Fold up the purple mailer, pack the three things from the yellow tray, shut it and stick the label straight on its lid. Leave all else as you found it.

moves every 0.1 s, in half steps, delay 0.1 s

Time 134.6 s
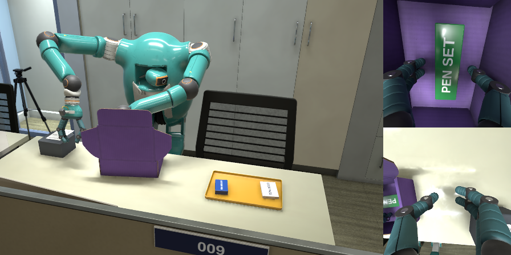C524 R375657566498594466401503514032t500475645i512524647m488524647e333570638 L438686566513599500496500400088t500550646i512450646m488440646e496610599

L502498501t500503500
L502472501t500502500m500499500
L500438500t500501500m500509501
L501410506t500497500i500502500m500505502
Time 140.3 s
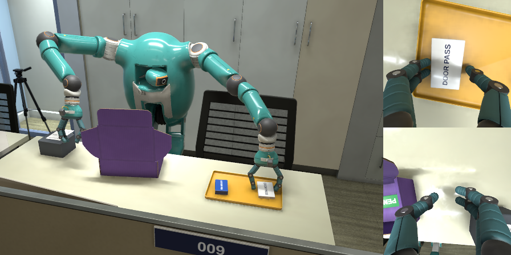C524 R375657566498594467401503514032t500475645i512524647m488524647e333570638 L573686527502598478400504508066t500544646i512462647m488460647e550608608

Lt500495500i500505500m500505500
L500498500t500495500i500505500m500505500
Lt500499500i500501500m500505500
Lt500499500i500501500m500501500
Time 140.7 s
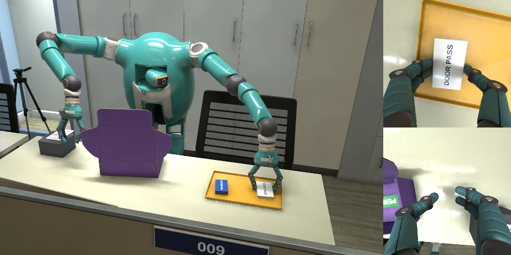C524 R375657566498594467401503514032t500475645i512524647m488524647e333570638 L573686527502598478400504508059t500540646i512466647m488464647e550607608

Lt500493499i500505499m500505499
L500498500t500487498i500509498m500508498
L500484500t500485498i500511498m500510498
L500466500t500486498m500510498
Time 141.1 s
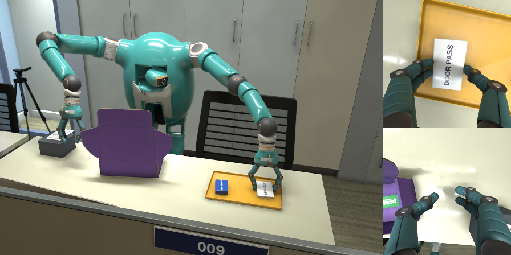C524 R375657566498594467401503514032t500475645i512524647m488524647e333570638 L573685527502598478400504508056t500539645i512468646m488465647e551606609

L502444501t500486498m500514498
L502436501m500515497
L502458501
L499486502
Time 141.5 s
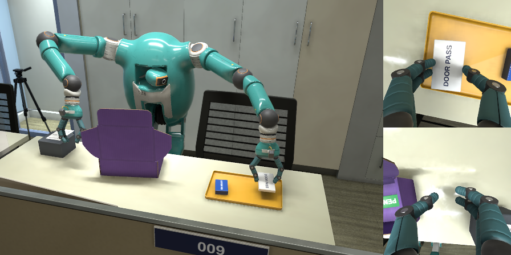C524 R375657566498594466401503514032t500475645i512524647m488524647e333570638 L574675527503597478400505508054t500538645i512470646m488464647e557600611

hold
hold
L467512508
L436528519
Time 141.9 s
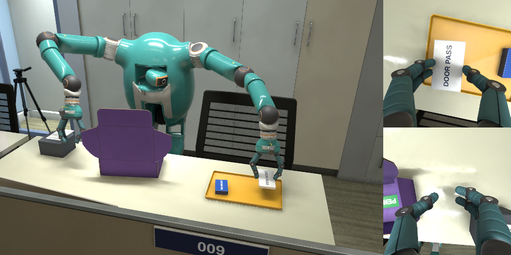C524 R375657566498594467401503514032t500475645i512524647m488524647e333570638 L573673527503597478400504507054t500538645i512470646m488464647e559598613

L433546523e518496513
L451554516
L472546507500500500500
L490530503
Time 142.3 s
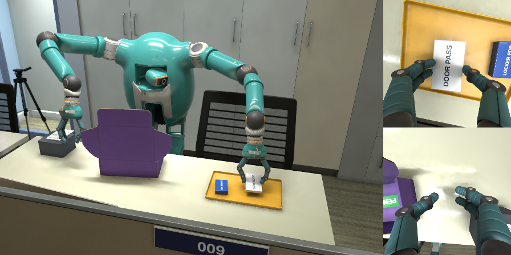C524 R375657566498594466401503514032t500475645i512524647m488524647e333570638 L561682531503597478400504508054t500538645i512470646m488464647e561599614

L499512502
hold
hold
hold
L502506501t500493499i500504499m500507499
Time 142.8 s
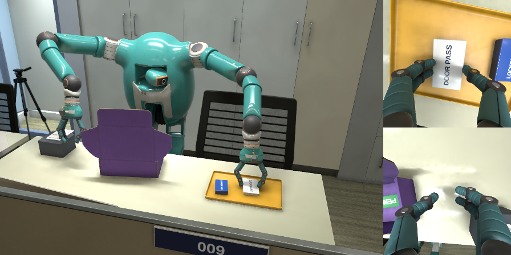C524 R375657566498594467401503514032t500475645i512524647m488524647e333570638 L560685531503597478400505508053t500538645i512470646m488465647e560600614

Lt500499500i500501500m500501500
Lt500501500i500498500m500498500
Lt500503500i500497500m500497500
Lt500504500i500495500m500496500
Lt500508500i500486501m500492500
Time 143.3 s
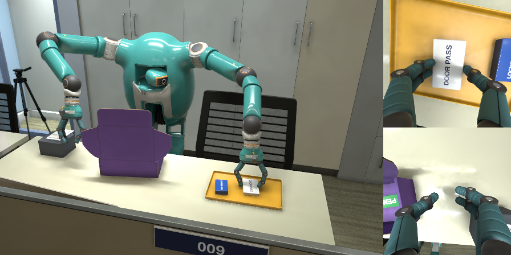C524 R375657566498594467401503514032t500475645i512524647m488524647e333570638 L560685531503597478400505508057t500540645i512470645m488462647e560600614

Lt500506500i500482501
Lt500503500i500482501
Lt500501500i500492500m500498500
Li500501500
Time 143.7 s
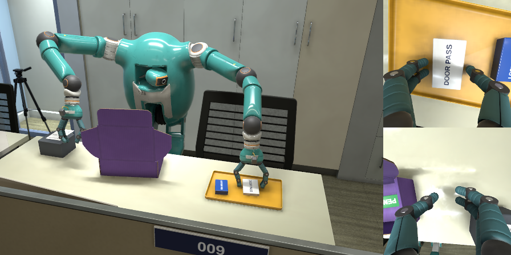C524 R375657566498594467401503514032t500475645i512524647m488524647e333570638 L560686532503597478400505508075t500546645i512452647m488455647e560601614

L500500497506500499500
L498500493513500500500
L496500489517498500500
L496500489517498500500
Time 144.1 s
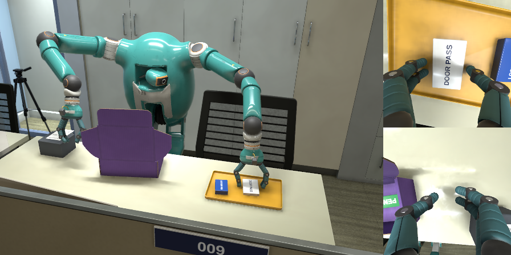C524 R375657566498594466401503514032t500475645i512524647m488524647e333570638 L560686531503598482400504508074t500546645i512454646m488455647e557602612

L495498494517500500500
hold
hold
hold
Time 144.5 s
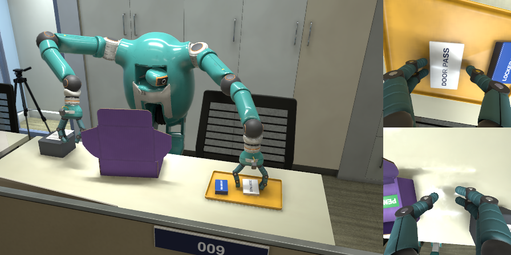C524 R374657566498594467401503514032t500475645i512524647m488524647e333570638 L559686530502600493400503508074t500546645i512454646m488455647e543606604

hold
hold
Lt500499500i500501500m500501500
L502502497502504501500t500495500i500505500m500505500
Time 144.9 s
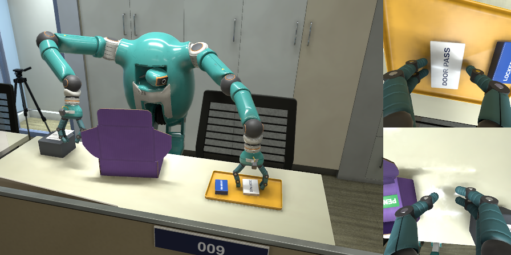C524 R375657566498594466401503514032t500475645i512524647m488524647e333570638 L559686530502600493400503508074t500546645i512454646m488455647e543606604

L501504498500506503500e443518480
L497504500500506503500t500495500i500505500m500505500e461512489
Lt500495500i500505500m500505500
Lt500495500i500505500m500505500
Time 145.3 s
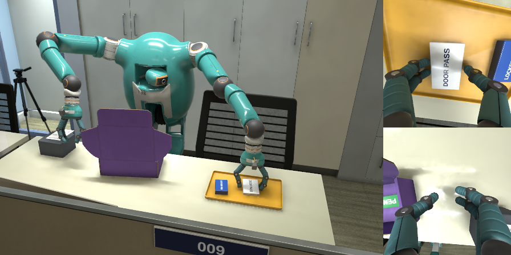C524 R375657566498594467401503514032t500475645i512524647m488524647e333570638 L559686530501600494401501511064t500541645i512460646m488460647e534609602

Lt500495500i500505500m500505500
Lt500500499i500505500m500505500
Lt500497500i500502500m500502500
L500492497t500492499i500505499m500505499e519492504
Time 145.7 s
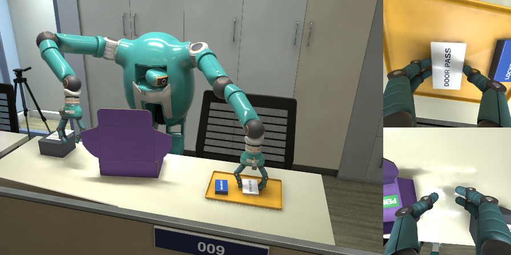C524 R375657566498594466401503514032t500475645i512524647m488524647e333570638 L559686530501600494401501511059t500540645i512463647m488463647e534609602

L500478497t500485498i500508499m500508499e546476512
L503456500t500485498i500509499m500509499e562460517
L502436501t500485497i500511498m500511498
L500444503
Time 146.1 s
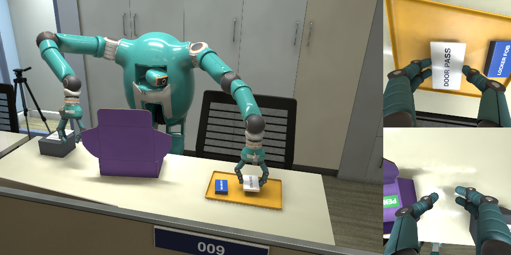C524 R375657566498594466401503514032t500475645i512524647m488524647e333570638 L559677529501600493401502511057t500537645i512463647m488463647e546601605

L499472502
hold
hold
hold
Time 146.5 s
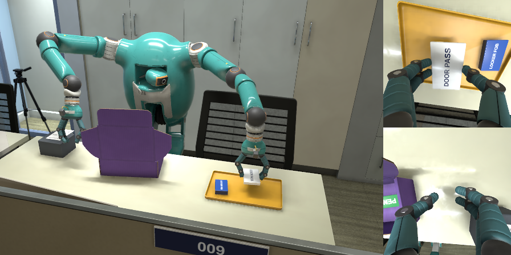C524 R375657566498594467401503514032t500475645i512524647m488524647e333570638 L559674529501600494401502511056t500537645i512463646m488464647e548599605

L484494515
L466490532500498500500
L462488541
L455488547
